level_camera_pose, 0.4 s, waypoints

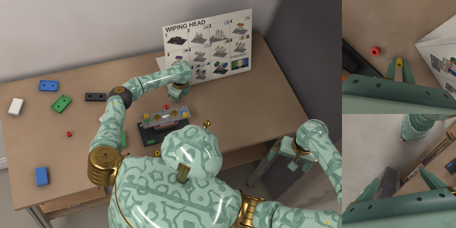R 509 1198 528, 0 100 0, -95 0 30, 110. L 166 1489 943, 1 100 0, 51 -1 86, 18. Base. Camera 1506, 8 86 50, 100 -9 0
R627800382500600500405500530110 L542872486501600500551499586018 B500500500

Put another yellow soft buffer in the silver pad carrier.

L542854483501600500550499586015 B500500499
